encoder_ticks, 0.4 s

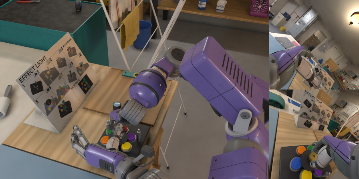R joints 145 6 -100 91 82 -104 124, 527 26 131, 0 1 -100, 72 -69 -1, 23, tips 11 27 124, 24 65 125, 7 65 124, -10 42 56. L joints 79 48 19 126 72 -81 97, 481 253 405, 47 -88 -8, -88 -47 -4, 96, tips 15 12 123, 21 -106 124, 4 -106 125, -13 -107 122. Torso joints 328. Base. Camera 210 722 986, 26 -72 -64, -94 -33 -1
3694,2114,914,3086,2976,867,3459,23,11,27,124,24,65,125,7,65,124,-10,42,56,2952,2589,2263,3483,2867,1126,3150,96,15,12,123,21,-106,124,4,-106,125,-13,-107,122,328,0,0,2048

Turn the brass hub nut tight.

3671,2018,904,2896,3076,741,3658,24,13,26,124,24,66,125,7,66,124,-10,42,56,2952,2588,2264,3484,2867,1126,3150,96,15,12,123,21,-106,124,4,-106,125,-13,-107,122,328,0,0,2048
